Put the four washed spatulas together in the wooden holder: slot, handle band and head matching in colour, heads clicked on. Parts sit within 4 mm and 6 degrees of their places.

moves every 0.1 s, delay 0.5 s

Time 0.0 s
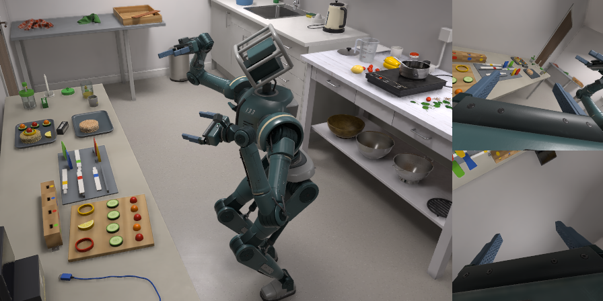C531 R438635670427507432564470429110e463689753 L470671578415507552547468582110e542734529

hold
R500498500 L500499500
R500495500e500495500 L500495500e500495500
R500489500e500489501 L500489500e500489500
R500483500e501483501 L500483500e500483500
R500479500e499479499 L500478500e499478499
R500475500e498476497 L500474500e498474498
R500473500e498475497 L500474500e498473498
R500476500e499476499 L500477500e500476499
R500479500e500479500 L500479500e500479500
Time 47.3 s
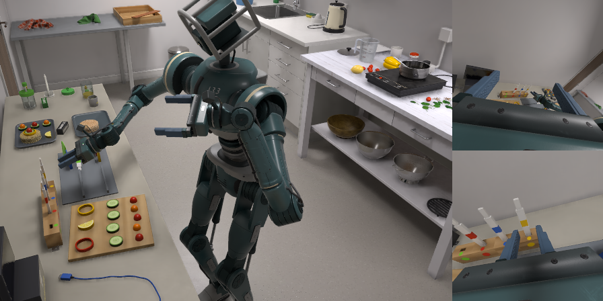C531 R338714582414538468465501594034e409683671 L457620493402507517513468594110e542683474

R503504529503504489500e518511506
R505504532504503488500e519510507
R508503534504502488500e521509508
R510502536503502488500e523508509
R511501538502501489500e524507509
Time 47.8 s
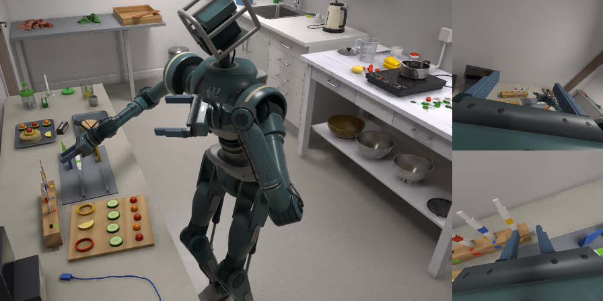C531 R338715593418552477474501597034e416688673 L457620493402507517513468594110e542683474

R513500538502499489500e524505510
R515498539502498490500e524503511
R516496538502497491500e524501510
R516495537502497492500e523500510
R517493535502496494500e523499509
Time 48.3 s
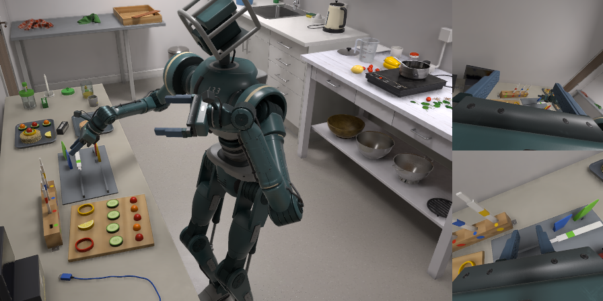C531 R343716611430570483478501597034e428692678 L457620493402507517513468594110e542683474

R517492532502496495500e521498509
R516491529502496496500e518496509
R514491525502496497500e516496508
R513492522502496498500
R511493517501497498500
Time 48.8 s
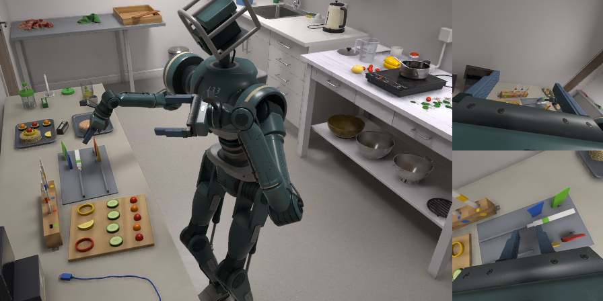C531 R351714630443580482472502596034e441693684 L457620493402507517513468594110e542683474

R509494513501497498500
R506496509
R503498505
hold
hold
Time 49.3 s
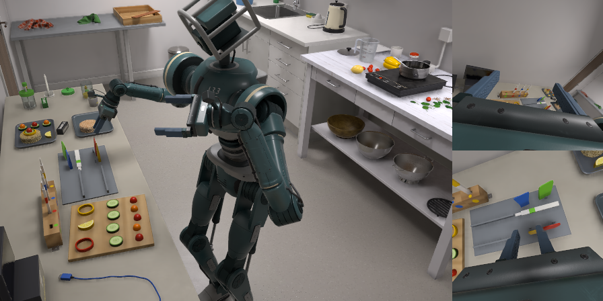C531 R359709643448583480465501594034e450691687 L457620493402507517513468594110e542683474

R500501500500500500503
R499504500
R499509500
R498517499
R497524499
R497528499
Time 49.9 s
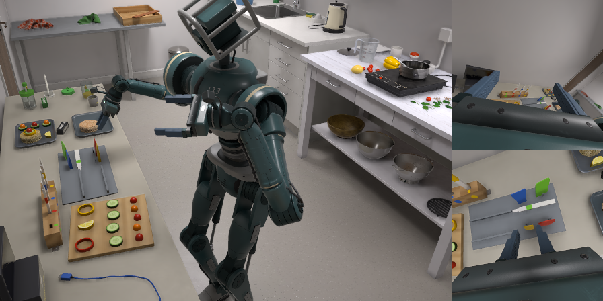C531 R361708645450584480463501593034e451690688 L457620493402507517513468594110e542683474

R498527499
R499521499
R499512499
R500506500
hold
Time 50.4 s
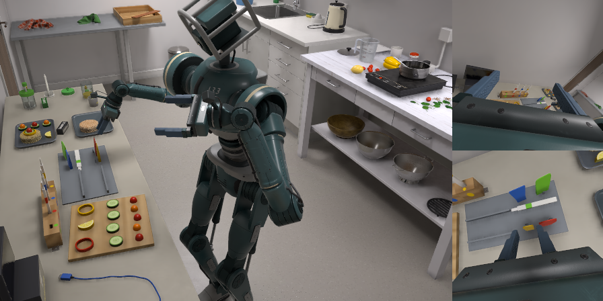C531 R359716645450584480463500593037e453692687 L457620493402507517513468594110e542683474

hold
hold
hold
R499503498
R497508496
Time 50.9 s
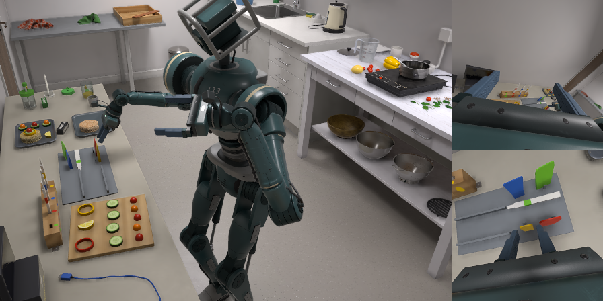C531 R359724645449584480463500593037e455694685 L457620493402507517513468594110e542683474

R495515495500499501500
R493519495
R492523495
R491523496
R491522497
R492519497
R494514497
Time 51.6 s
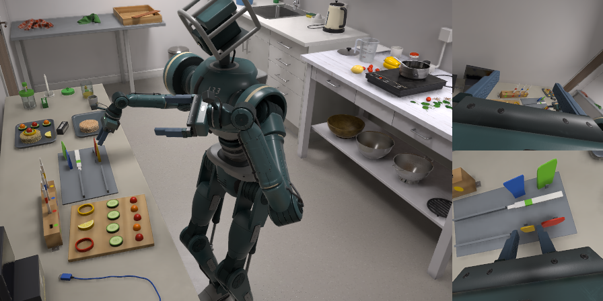C531 R357729643449584479463500593037e454696684 L457620493402507517513468594110e542683474

R496510498
hold
hold
hold
R500500500500500500463
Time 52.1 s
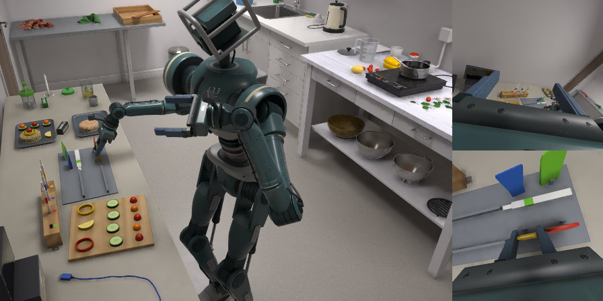C531 R353740641449583479463500593037e451699680 L457620493402507517513468594110e542683474

hold
hold
hold
hold
hold
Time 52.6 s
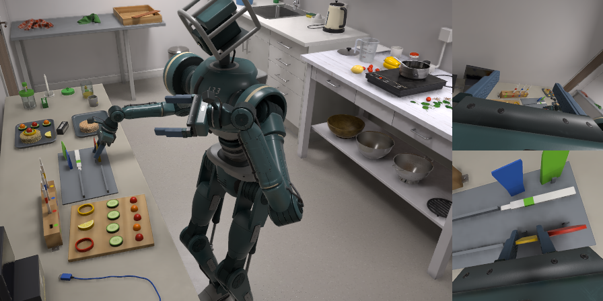C531 R352741641449583479463500593034e451699680 L457620493402507517513468594110e542683474

R500495500
R500488500
R500477500
R499469499
R496465494
R492467486
R486471472
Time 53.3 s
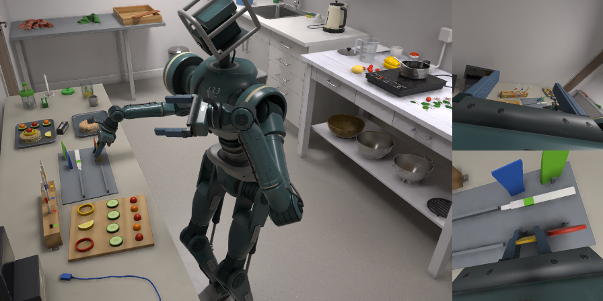C531 R352740641449583479463500593027e451698681 L457620493402507517513468594110e542683474

R482477461
R479478456
R479476455500499500500
R480473455
R481472456
